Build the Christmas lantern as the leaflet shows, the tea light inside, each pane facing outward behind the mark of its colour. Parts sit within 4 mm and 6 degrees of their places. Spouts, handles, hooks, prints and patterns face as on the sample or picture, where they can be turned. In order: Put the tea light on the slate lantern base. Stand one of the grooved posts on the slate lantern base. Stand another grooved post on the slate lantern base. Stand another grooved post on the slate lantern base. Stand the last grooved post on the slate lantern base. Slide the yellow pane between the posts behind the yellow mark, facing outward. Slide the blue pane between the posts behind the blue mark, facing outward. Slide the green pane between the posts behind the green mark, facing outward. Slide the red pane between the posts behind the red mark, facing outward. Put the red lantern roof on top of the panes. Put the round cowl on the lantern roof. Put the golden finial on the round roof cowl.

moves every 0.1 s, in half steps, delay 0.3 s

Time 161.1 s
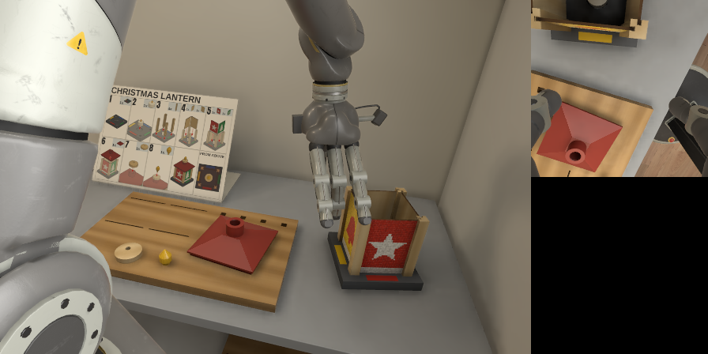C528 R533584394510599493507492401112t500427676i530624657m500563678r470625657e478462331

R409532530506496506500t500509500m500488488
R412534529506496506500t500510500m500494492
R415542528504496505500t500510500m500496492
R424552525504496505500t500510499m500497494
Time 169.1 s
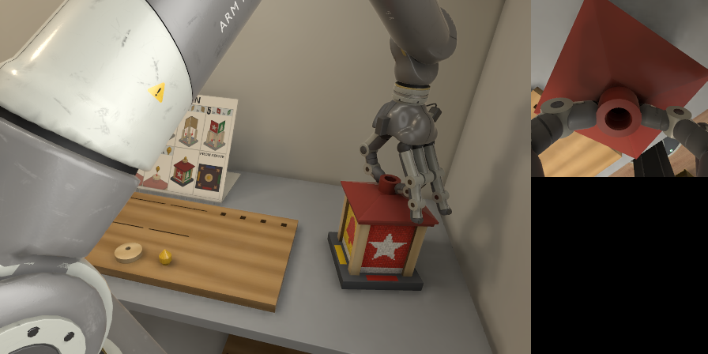C528 R566585405501600500549500413032t500470658i530606671m500526660r470595676e502477338

Rt500504499i500501499m500493498
R500500500t500500501i500501500m500499500
Rt500498500m500501500
Rt500497500m500502500
Rt500496500i500501499m500503500
Rt500493501i500505497m500509501r500508496
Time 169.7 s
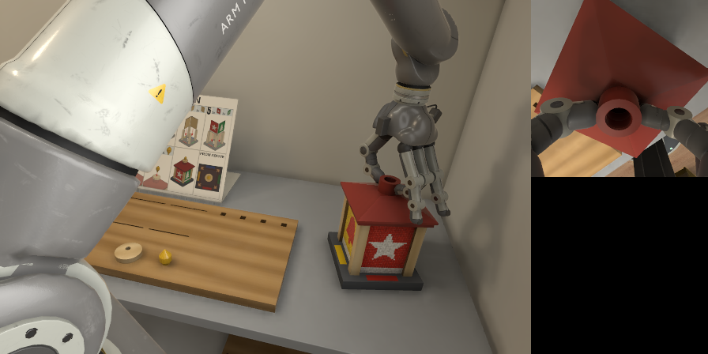C528 R566585405500600500549500413034t500470658i530605672m500527661r470595676e503477339

Rt500493503i500512492m500510503r500517491
Rt500495503i500513490m500507503r500523486
R498498499t500497503i500511491m500504504r500520487
R492480497t500495508i500509492m500505508
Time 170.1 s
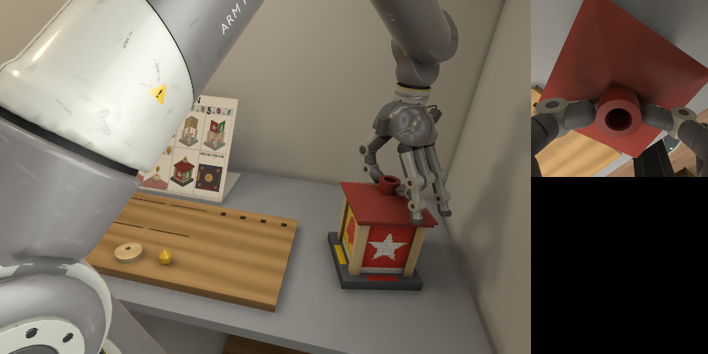C528 R566585405500600500549500413044t500465658i530609670m500532661r470598675e503477339

R480458494t500497507i500509492r500508493
R448460488500502500500i500508493
R418480480500504500500t500499501i500506495m500500501r500505496
R401500476500506500500i500503497
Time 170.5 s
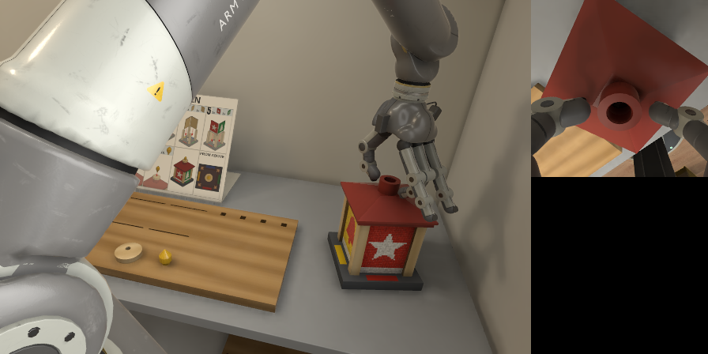C528 R565584404500600500549500413056t500460663i530617663m500539666r470620661e502476338

R399512475500506500500t500500499i500503497r500504496
R401518476500504500500
R400520478499504502500t500499500r500501499
R399522480499504502500t500499501
